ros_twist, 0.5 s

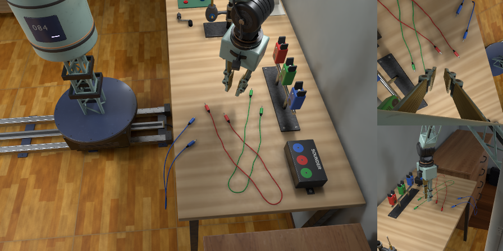R 451 704 103, -11 -2 -99, -55 -83 8, 28. Camera 1164 513 920, -56 2 -82, 6 100 -2

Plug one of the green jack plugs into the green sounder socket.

twist: {linear: {x: -0.042, y: 0.120, z: -0.052}, angular: {x: 0.10, y: -0.03, z: 0.41}}
gripper: {position: 0.028}
